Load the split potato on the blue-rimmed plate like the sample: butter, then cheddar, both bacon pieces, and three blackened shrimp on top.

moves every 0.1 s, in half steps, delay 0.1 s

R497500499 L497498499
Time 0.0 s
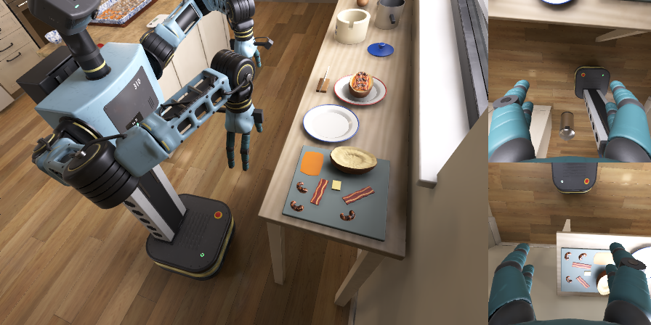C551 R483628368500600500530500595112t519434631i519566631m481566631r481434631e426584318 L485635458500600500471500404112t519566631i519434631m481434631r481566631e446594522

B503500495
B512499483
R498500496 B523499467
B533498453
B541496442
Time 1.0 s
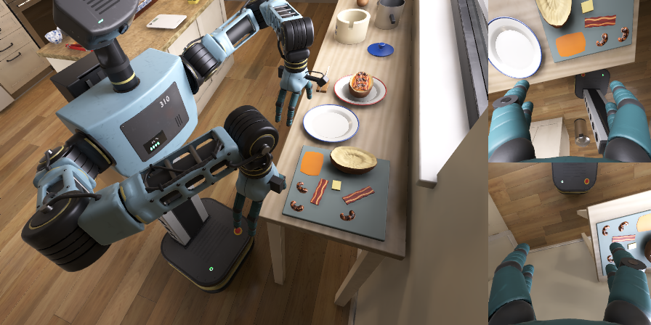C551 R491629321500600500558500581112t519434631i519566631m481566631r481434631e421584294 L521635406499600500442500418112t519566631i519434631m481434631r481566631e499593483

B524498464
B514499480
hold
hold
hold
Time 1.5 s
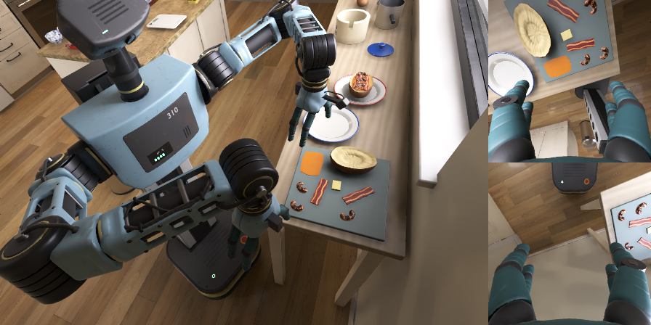C551 R490628307500600500565500576112t519434631i519566631m481566631r481434631e417584284 L527635389500600500435500424112t519566631i519434631m481434631r481566631e517594464

hold
hold
hold
hold
hold
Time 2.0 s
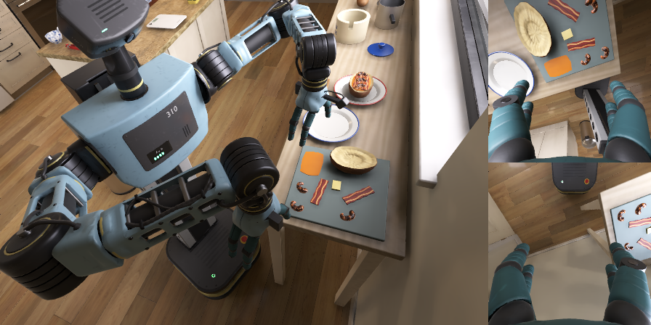C551 R490629308500600500565500576112t519434631i519566631m481566631r481434631e418584285 L527635389499600500435500424112t519566631i519434631m481434631r481566631e517593464

R485498500500502500500 L501502502t500499500i500501500m500501500r500499500
R474500496500504500500 L509506501500498500500t500495502i500508503m500508503r500492503
R454500489500508500500 L522514500500494500500t500499500i500501500m500501500r500499500
R431500485500512500500 L535520501500490500500t500494502i500510503m500510503r500490503
R404498482500518500500 L548528501499486498500t500489503i500518504m500518504r500482504
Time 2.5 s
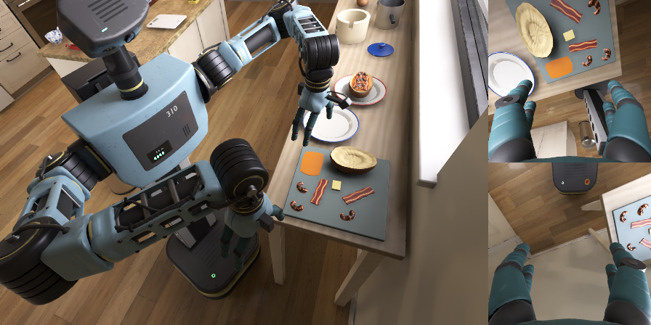C551 R485629307500600500568500574112t519434631i519566631m481566631r481434631e415584283 L530637389499600500436500423110t519563632i519438632m481438632r481562632e517594464

R381498480500522500500 L562536502499482498500t500499500i500502500m500502500r500498500
R367498478500524500500e381506465 L578546504501478497500t500505498i500492497m500492497r500508497
R362500475501524502500 L590554503501476497500
R360500476501524502500 L596558506501476497500
R360500476502526504500 L596558506499476498500
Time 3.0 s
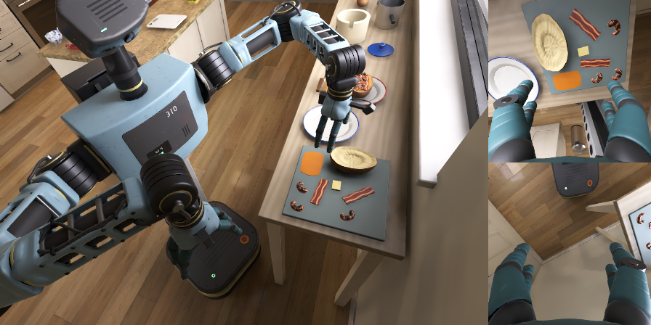C551 R460628302501600499579500562112t519434631i519566631m481566631r481434631e392586274 L546646390499600500449500414109t519563632i519438632m481438632r481562632e519596462

R360500476502526504500 L585550506499478498500
R360500476502526504500 L573544504498480496500
R362500475501524502500 L555546503500484496500
R365498478501524502500 L542548502500488496500
R381498480501522502500 L527542502
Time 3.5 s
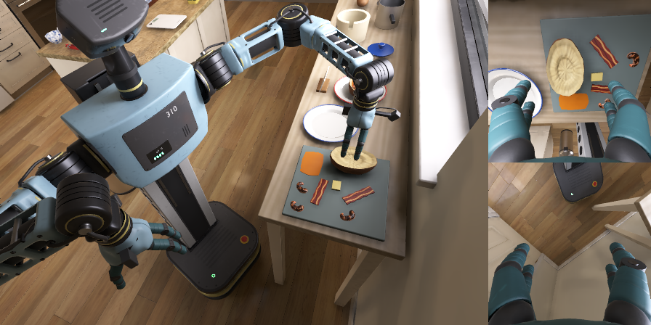C551 R431629296501600500589499546112t519434631i519566631m481566631r481434631e363594275 L563657391499600500462500408111t519564631i519436631m481436631r481564631e522597456

R400500483501518502500 L516532502499496498500
R426500490502514504500 L507520501
R451500492
R472500496
R487500499499502503500
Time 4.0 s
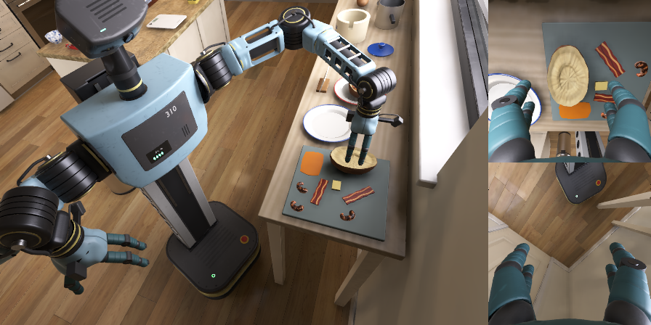C551 R413628293501600500593499536112t519434631i519566631m481566631r481434631e344604282 L566663391500600500464500407111t519564631i519436631m481436631r481564631e523598454

hold
hold
hold
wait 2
R496498502 L496496502
hold
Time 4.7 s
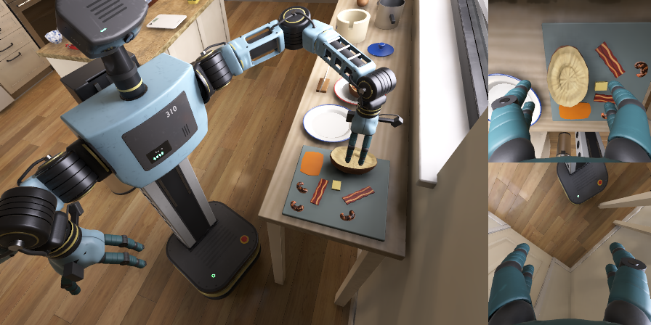C551 R412629293500600500594500535112t519434631i519566631m481566631r481434631e344605283 L566663391500600500464500407111t519564631i519436631m481436631r481564631e523598454

hold
hold
hold
L496510502500498500500
L497524503
L498548505500494500500
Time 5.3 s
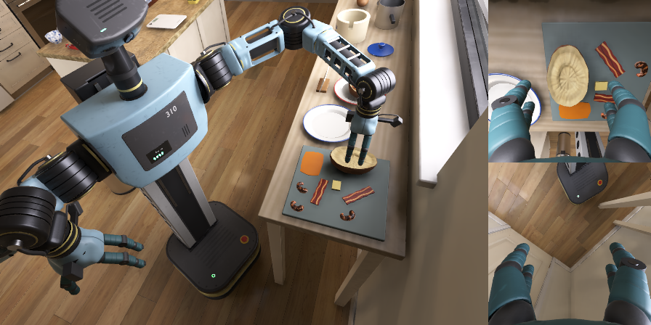C551 R412628293500600500594500535112t519434631i519566631m481566631r481434631e343605283 L565664391500600500465500406111t519564631i519436631m481436631r481564631e523598454

L498564505500492500500
L498572505500492500500
L498570505500494500500
L497562503e505530496
L497554503e503524497
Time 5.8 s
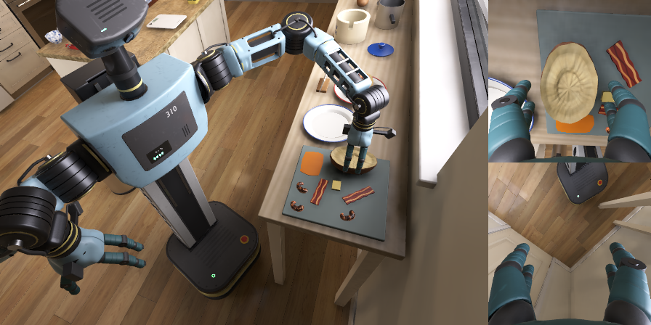C551 R412628293500600500594500535112t519434631i519566631m481566631r481434631e343605283 L565678392500600501469501405111t519564631i519436631m481436631r481564631e524602453

L497540503497498499500
L498528501
L498516501
L498506501500500500500
hold
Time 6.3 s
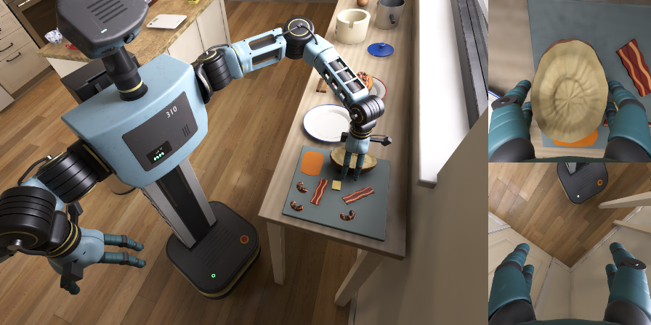C551 R412628293500600500594500535112t519434631i519566631m481566631r481434631e344605283 L565685392500600500470500405111t519564631i519436631m481436631r481564631e525605452

Lt500495500i500505500m500505500r500494500
Lt500489500i500512500m500512500r500488500
Lt500489500
Lt500490499i500511499m500511499r500489499
L498500501t500490499i500510499m500510499r500490499
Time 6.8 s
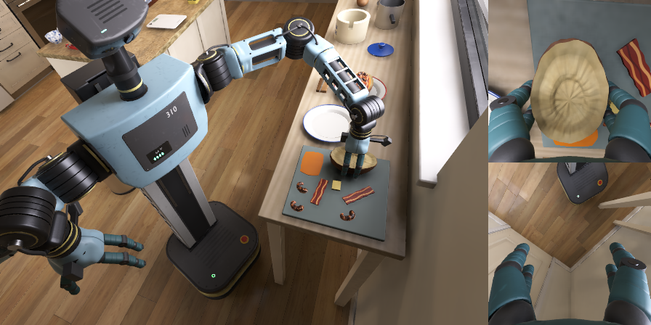C551 R412628293500600500594500535112t519434631i519566631m481566631r481434631e344605283 L565685392500600500470500405089t519553632i519447631m481447631r481553631e525605452

Lt500497501i500505501m500506501r500495501
Lt500491501i500512501m500513501r500488501
Lt500490501i500513501m500514501r500487501
L498498501m500514501
L498488501
L498474501
L498450501
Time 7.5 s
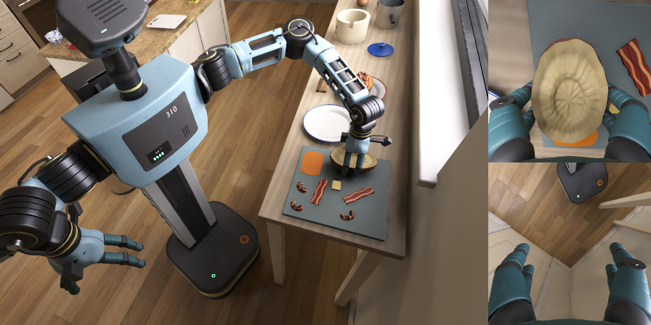C551 R412628293500600500594500535112t519434631i519566631m481566631r481434631e344605283 L565685392500600500470500405084t519550631i519450631m481449631r481549631e525605452

L498426501
L498410501
L498408501
L498426501
L498446501
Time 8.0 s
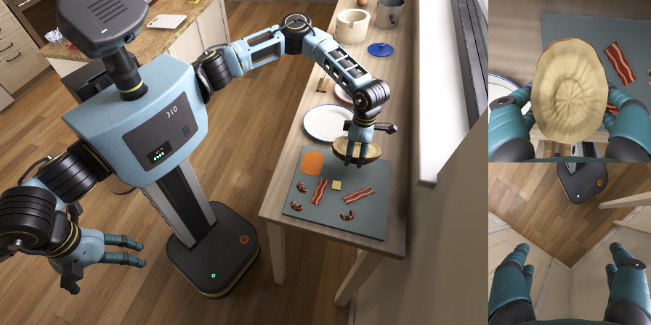C551 R412628293500600500594500535112t519434631i519566631m481566631r481434631e344605283 L565671392500600500470500405083t519550631i519451631m481449631r481549631e523602455

L498468501
hold
hold
hold
hold
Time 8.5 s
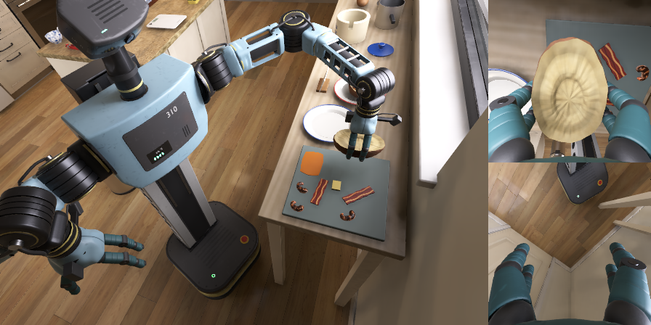C551 R412628293500600500594500535112t519434631i519566631m481566631r481434631e344605283 L565664392500600500470500405083t519550631i519451631m481449631r481549631e523601455

L497498503500498500500
L497498508500494500500
L496496517500488500500
L494496526500482500500
L493496535500474500500
L493496544500466500500
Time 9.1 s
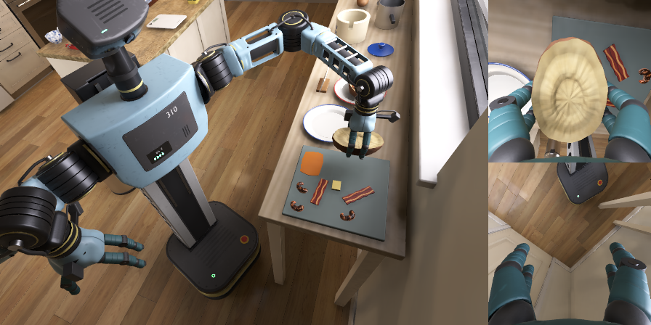C551 R412628293500600500594500535112t519434631i519566631m481566631r481434631e344605283 L565664395500600500478500403083t519550631i519451631m481450631r481549631e522602457

L493498555500458500500
L490498565500450500500
L490498574500442500500
L489496583502436499500
L488496590502432499500
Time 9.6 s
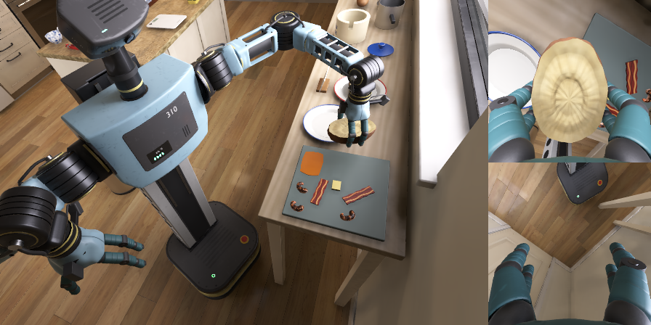C551 R412628293500600500594500535112t519434631i519566631m481566631r481434631e344605283 L563664408500600499513500401083t519550631i519451631m481450631r481549631e517605467

L487496592502430499500
L487496592500428500500
L487496592501428502500
L488496590501430502500
L488498585503434501500e452534535
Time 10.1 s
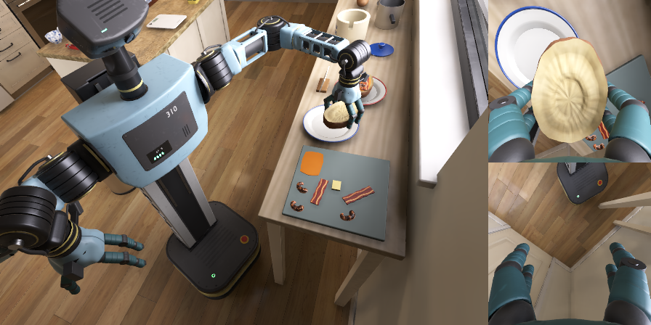C551 R412628293500600500594500535112t519434631i519566631m481566631r481434631e344605283 L561664428500600499562500421083t519550631i519451631m481450631r481549631e506612479

L489498576502440499500
L488500566502448499500
L491508556500456500500
L492518549500462500500
L494534537500470500500
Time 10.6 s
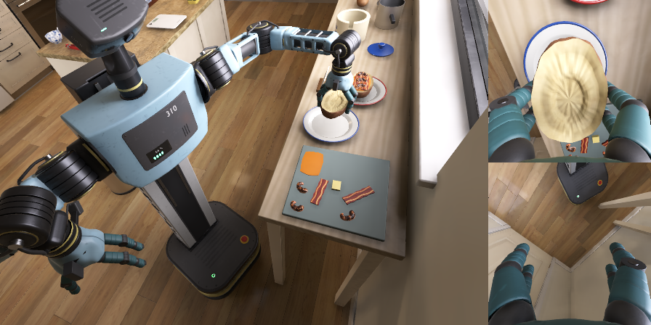C551 R412628293500600500594500535112t519434631i519566631m481566631r481434631e344605283 L559666444500600499589500455083t519550631i519451631m481450631r481549631e496619486

L494544528502478499500
L494542518502486499500
L496530510
L496516506
hold
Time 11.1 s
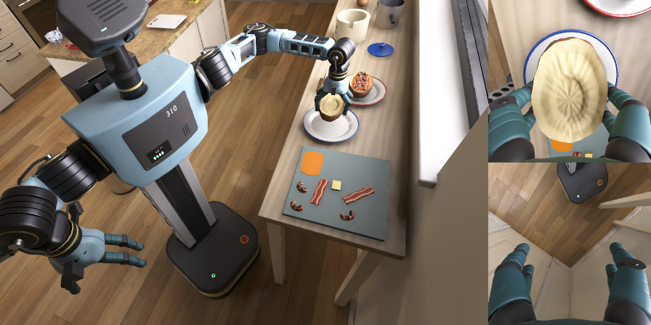C551 R412628293500600500594500535112t519434631i519566631m481566631r481434631e344605283 L559674448500600500594500465083t519550631i519451631m481450631r481549631e493620487

L496498502500500500500
L497496499
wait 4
L496494500
hold
hold
hold
L497506499
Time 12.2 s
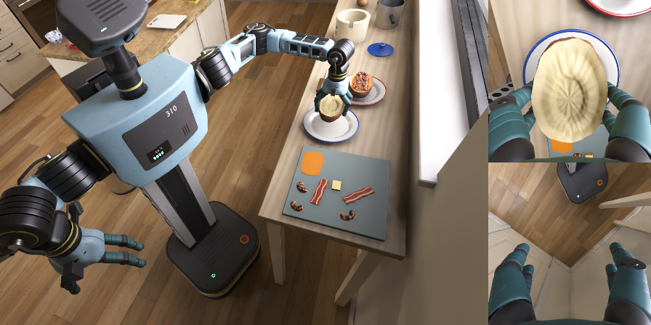C551 R412628293500600500594500535112t519434631i519566631m481566631r481434631e344605283 L559674448500600500594500465083t519550631i519451631m481450631r481549631e493620487

L498518496
L499536492e507506495
L498548490
L499548492
L498540494
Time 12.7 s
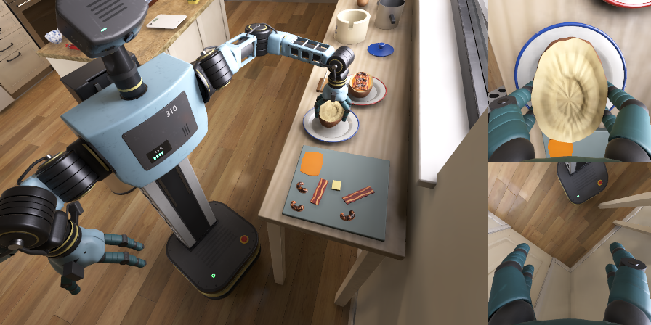C551 R412628293500600500594500535112t519434631i519566631m481566631r481434631e344605283 L559681447500600500594500465083t519550631i519451631m481450631r481549631e494620487

L497526497
L497516499
Lt500496501i500507501m500508501r500494501
Lt500504501i500497501m500498501r500504501
Lt500509500i500491500m500492500r500510500
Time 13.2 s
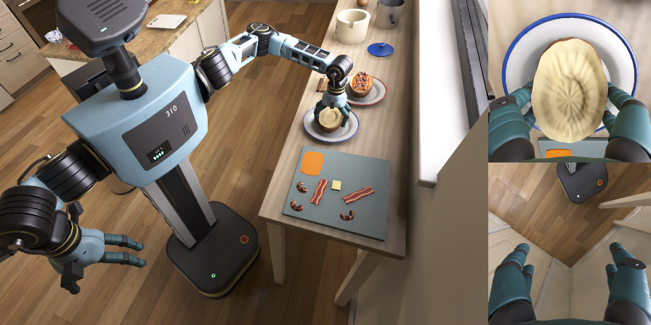C551 R412628293500600500594500535112t519434631i519566631m481566631r481434631e344605283 L559687446500600500594500465086t519552631i519450631m481449631r481550632e495620486

Lt500508500i500490500m500491500r500510500
Lr500507499
Lm500497500
Li500499500
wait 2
L498488501
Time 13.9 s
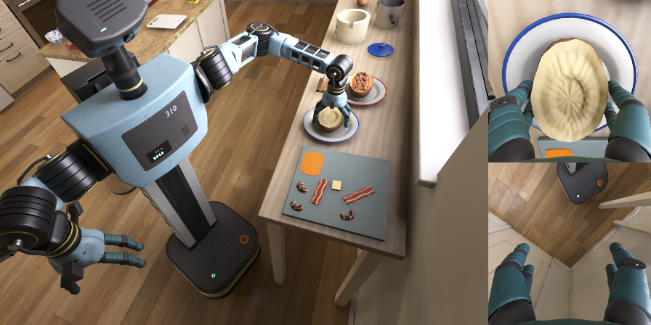C551 R412628293500600500594500535112t519434631i519566631m481566631r481434631e344605283 L559686446500600500594500465104t519560631i519440631m481440631r481559631e495620486

L498476501t500495500i500505500m500506500r500494500
L497452499500498500500t500489500i500511500m500512500r500488500
L498434494500496500500t500489500i500511500r500488500
L496422484500490500500t500490500i500511500m500511500r500488500
L496422474498484501500t500489500i500511500m500511500r500488500e512498493
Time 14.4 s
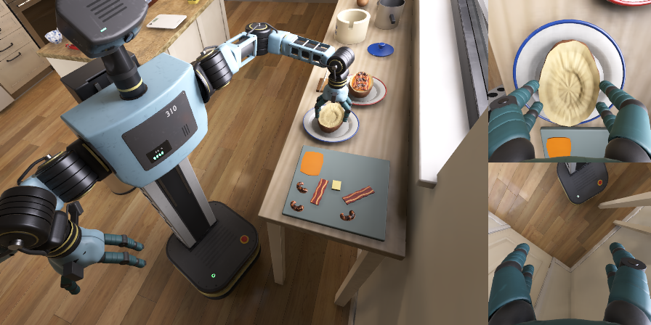C551 R412628293500600500594500535112t519434631i519566631m481566631r481434631e344605283 L559678445500600500594500467083t519549632i519450631m481451631r481549631e494620487

L495438461498476501500t500489500i500511500m500511500r500488500
L494458448496468502500t500490500i500511500m500511500r500488500
L492478434496458502500t500489500i500511500m500511500r500490500
L493490421494450502500t500496500i500505500m500505500r500495500
L491498406494442500500t500495500i500505500m500505500r500496500
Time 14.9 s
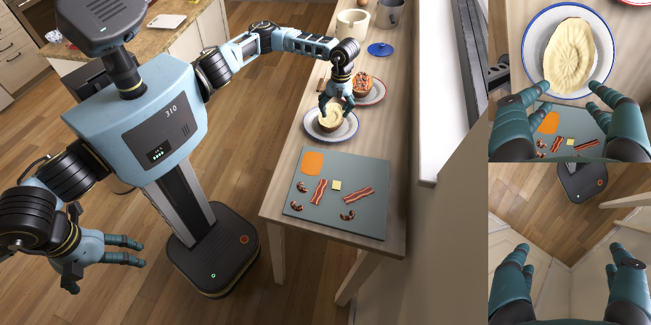C551 R412628293500600500594500535112t519434631i519566631m481566631r481434631e344605283 L558668435500600498599500489052t519533632i519465632m481466631r481533631e498618485

L488500394494434500500t500497499i500504499m500504499r500496499
L488498384493426499500t500493498i500509498m500509498r500491498
L488498377493422499500t500499500i500502500m500501500r500499500
L486498374492420497500
L486500374492420497500r500504501
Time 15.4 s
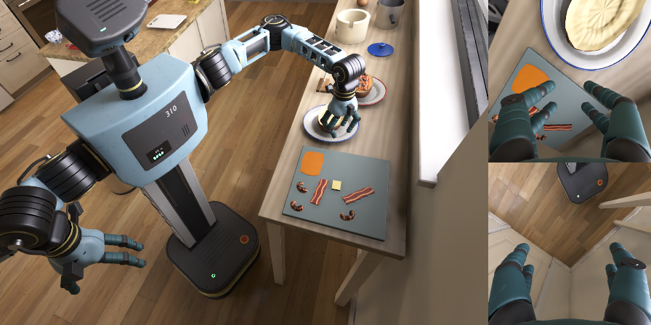C551 R412628293500600500594500535112t519434631i519566631m481566631r481434631e344605283 L557668411502600495592500540041t519528631i519471631m481472631r481527630e509611477

L486500378491424495500t500501500i500499500e552454426
L487500382491426495500r500501500e549454419
L488498394493432494500e542460419
L490500404494440496500
L492508419494450496500
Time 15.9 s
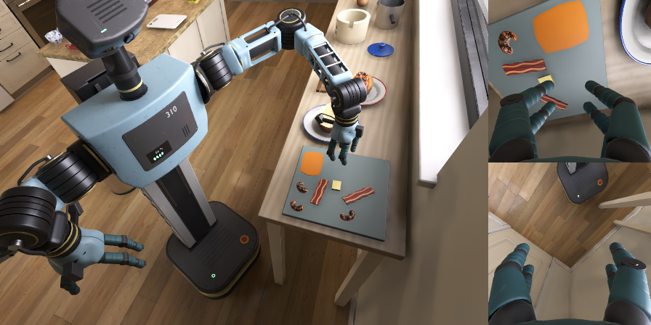C551 R412628293500600500594500535112t519434631i519566631m481566631r481434631e344605283 L555668385509599495557499582044t519530631i519470631m481470631r481530631e520601460

L493520431497458497500
L494536448497466497500
L495546461497474497500
L496544476
L497534488499492498500
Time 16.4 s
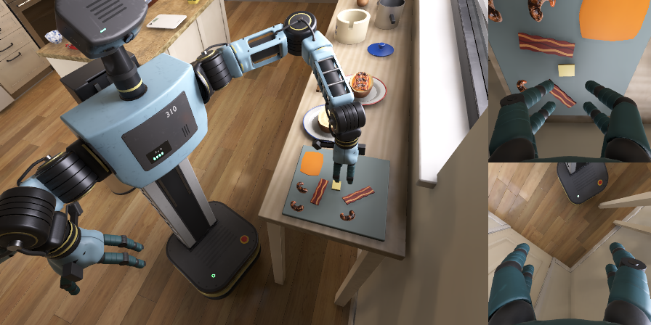C551 R412628293500600500594500535112t519434631i519566631m481566631r481434631e343605283 L554674372513599496532500595044t519530631i519470631m481470631r481530631e526599446

L498518496
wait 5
L499500503
hold
L501500502
L501500502
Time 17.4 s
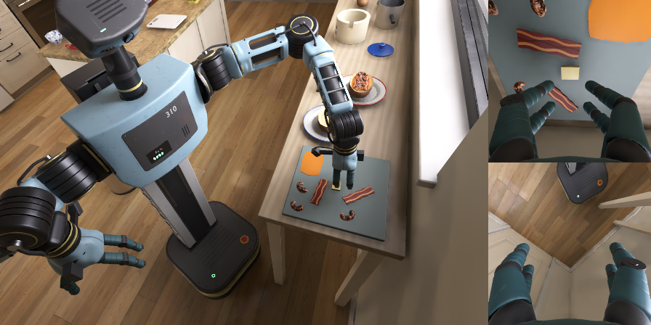C551 R412628293500600500594500535112t519434631i519566631m481566631r481434631e343605283 L554678371513599496530500595044t519530631i519470631m481470631r481530631e527600444

hold
hold
L499510503
L499522503
L499538503
L501548502
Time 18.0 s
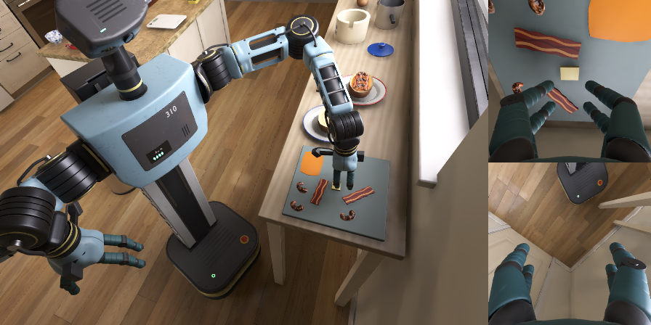C551 R412628293500600500594500535112t519434631i519566631m481566631r481434631e343605283 L554679372513599496530499595044t519530631i519470631m481470631r481530631e527600443

L501546502
L501536502e503524497
L499524503e502520499
L499514503e501510497
hold
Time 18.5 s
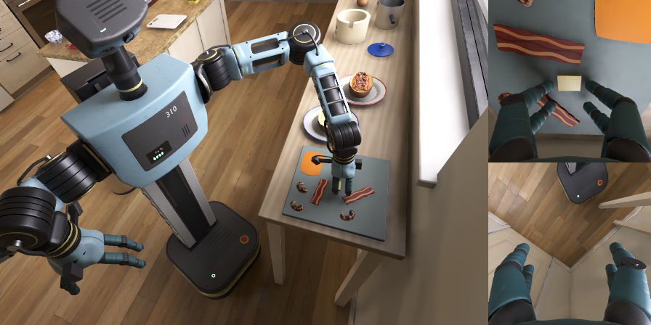C551 R412628293500600500594500535112t519434631i519566631m481566631r481434631e343605283 L554688372513599496530499595044t519530631i519470631m481470631r481530631e528605442

hold
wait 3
L499502503
L499498503
L499496503i500500501
hold
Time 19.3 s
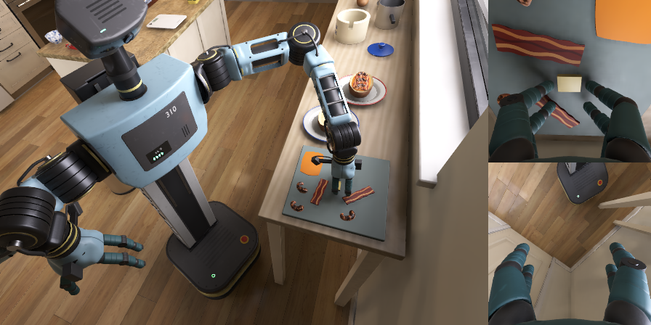C551 R412628293500600500594500535112t519434631i519566631m481566631r481434631e344605283 L554688372513599496530499595044t518530631i519470631m481470631r481530631e528605442

Li500500501
hold
Lt500495500i500506500m500505500r500495500
hold
Lt500495500i500507499m500505500r500495500
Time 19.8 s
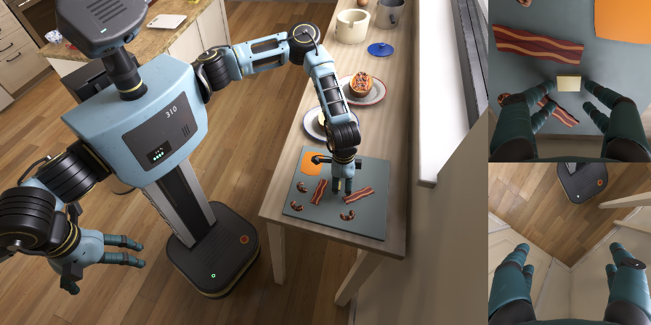C551 R412628293500600500594500535112t519434631i519566631m481566631r481434631e343605283 L554688372513599496530499595039t519528631i519472632m481472631r481528631e527604442

Lt500499500i500503499m500502500r500499500
Lt500499500i500503500m500502500r500498500
Lt500498500m500503500r500497500
Lt500499500i500502500r500498500
Lt500498500
Li500502500r500499500
L502500506m500501500
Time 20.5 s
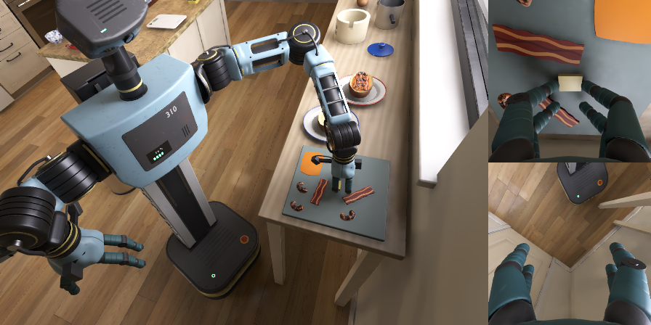C551 R412628293500600500594500535112t519434631i519566631m481566631r481434631e343605283 L554688372513599496530499595030t519524631i519477631m481477631r481523631e527604442

L509500511t500498500r500498500
L519500520i500503499m500502499
L529500529
L537500537500502500500
L541500541
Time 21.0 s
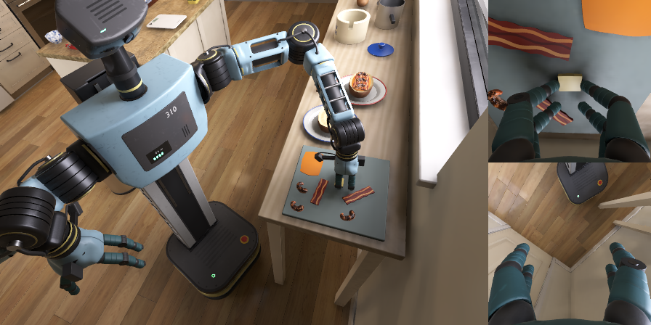C551 R412628293500600500594500535112t519434631i519566631m481566631r481434631e343605283 L559688376513599496530500595028t519523631i519478631m481479630r481521631e527605445

L541500541
L541498541500502500500
L541498541
L542500543
L541500541499502498500
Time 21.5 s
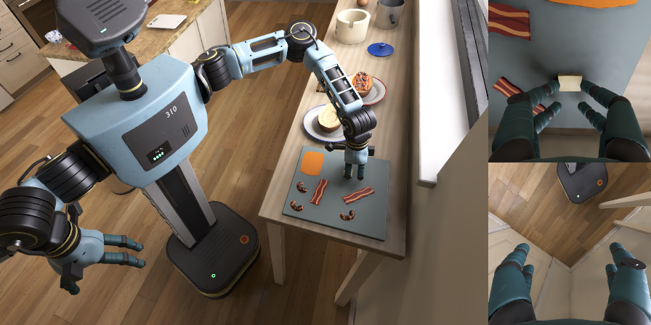C551 R412628293500600500594500535112t519434631i519566631m481566631r481434631e343605283 L567688384513599496532500595028t519523631i519478631m481480630r481521631e526606449

L541500541
L541500541500502500500
L542500543500502500500
L541498541
L540498539499502498500
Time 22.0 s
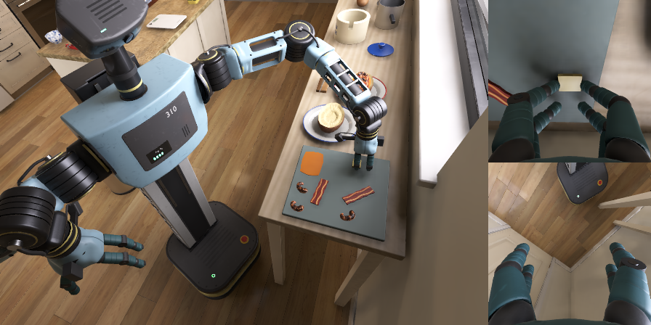C551 R412628293500600500594500535112t519434631i519566631m481566631r481434631e343605283 L576688393512599495533500594028t519523631i519478631m481480630r481521631e525607452

L535500537
L528500532
L520500522500502500500
L512500514m500499501
L505502507493502503500t500500499i500501500m500498501r500501500
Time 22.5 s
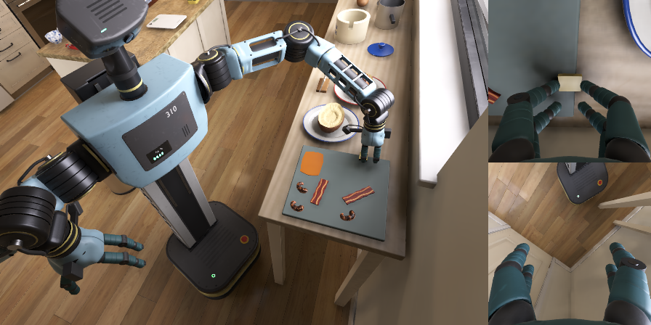C551 R412628293500600500594500535112t519434631i519566631m481566631r481434631e343605283 L583688399512599495534501594028t519523631i519478631m481480630r481521631e524608453

L502504504486500504500t500502500i500497500m500496501r500504500
L500506504479500507500t500503500i500495500m500495500r500505500
L500506504477500507500t500503500
L500506504479500507500i500496500
L500504504483500505500
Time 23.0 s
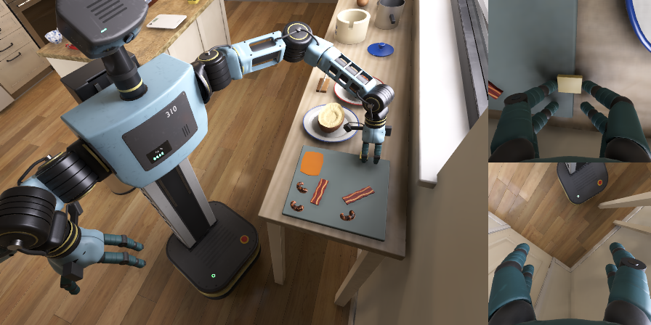C551 R412628293500600500594500535112t519434631i519566631m481566631r481434631e344605283 L584689400508598483534513593035t519526631i519474631m481474631r481525631e523610455

Lr500501500
hold
Li500501500
Lt500495500i500505500m500505500r500495500
hold
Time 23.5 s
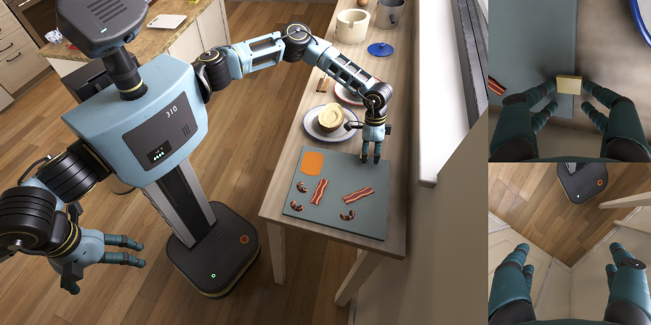C551 R412628293500600500594500535112t519434631i519566631m481566631r481434631e344605283 L584690400507597477534519592036t519526631i519474631m481475631r481526631e523611457

Lt500495500i500505500m500505500r500495500
Lt500499500i500502500m500501500r500499500
Lt500499500i500503500m500501500r500499500
L498496501t500498500m500501500r500499500
L498490501
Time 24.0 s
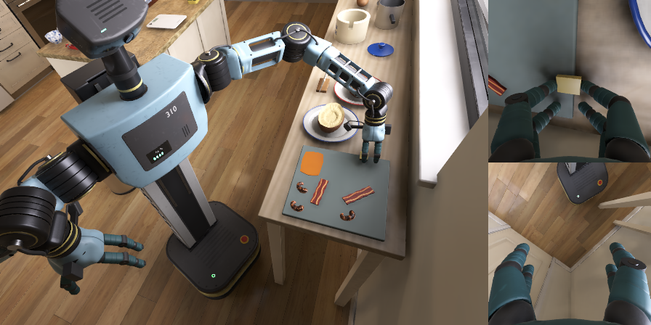C551 R412628293500600500594500535112t519434631i519566631m481566631r481434631e344605283 L584689400507597477534519592031t519522631i519475632m481479631r481521631e523611457

L497480499i500504499r500499500e503490501
L496470495m500501500r500499500e498488501
L494458490r500499500e499484498
L492450486t500498499
L492440482m500501500
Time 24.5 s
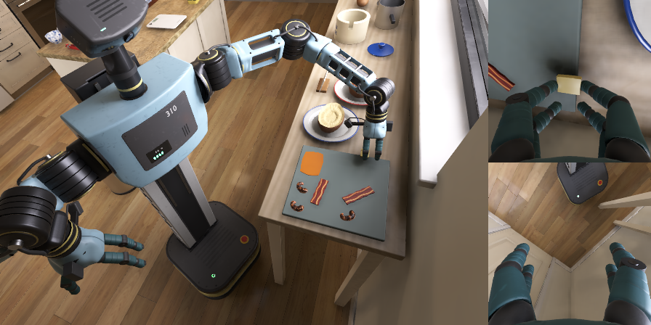C551 R412628293500600500594500535112t519434631i519566631m481566631r481434631e343605283 L583684399507597477534519592030t519522631i519476631m481480631r481520631e522609457

L490440482r500499500
L491452484
L494466490
L495480493
hold
